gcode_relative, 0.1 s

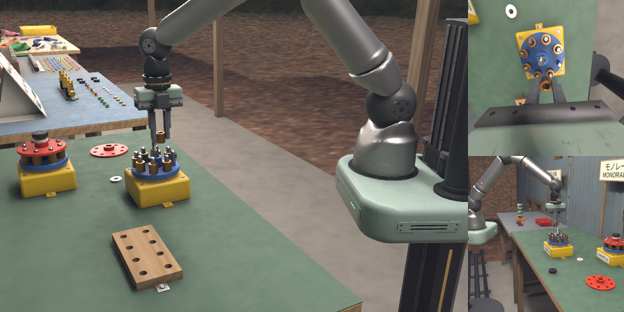R 591 -69 181, 1 0 -100, -92 -39 0, 23. Base. Camera 434 1013 527, -3 -94 -35, -100 3 0

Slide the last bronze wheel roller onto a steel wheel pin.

G91 G1 X-7.9 Y-11.5 Z-8.2 A-0.1 B0.0 C-2.7 S0.5
